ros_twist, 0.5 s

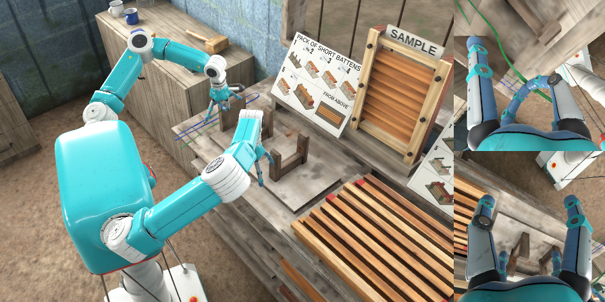R 476 -80 1064, 0 0 -100, 0 100 0, 126, tips 0 -73 123, 72 0 123, 0 72 123, -72 0 123. L 516 299 1027, 10 3 -99, 27 -96 0, 0, tips 0 4 113, 85 0 117, 0 -6 113, -87 0 116. Base. Camera 119 -937 2093, 21 67 -71, 93 -36 -6

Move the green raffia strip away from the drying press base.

right_twist: {linear: {x: 0.000, y: 0.000, z: 0.000}, angular: {x: 0.00, y: 0.00, z: 0.00}}
right_gripper: {position: 0.126}
right_thumb: {thumb_x: 0.000, thumb_y: 0.000, thumb_z: 0.000}
right_index: {index_x: 0.000, index_y: 0.000, index_z: 0.000}
right_middle: {middle_x: 0.000, middle_y: 0.000, middle_z: 0.000}
right_ring: {ring_x: 0.000, ring_y: 0.000, ring_z: 0.000}
left_twist: {linear: {x: -0.143, y: -0.033, z: -0.178}, angular: {x: -0.03, y: 0.15, z: 0.00}}
left_gripper: {position: 0.001}
left_thumb: {thumb_x: 0.000, thumb_y: 0.000, thumb_z: 0.000}
left_index: {index_x: 0.000, index_y: 0.000, index_z: 0.000}
left_middle: {middle_x: 0.000, middle_y: 0.000, middle_z: 0.000}
left_ring: {ring_x: 0.000, ring_y: 0.000, ring_z: 0.000}
cmd_vel: {linear: {x: 0.000, y: 0.000}, angular: {z: 0.000}}
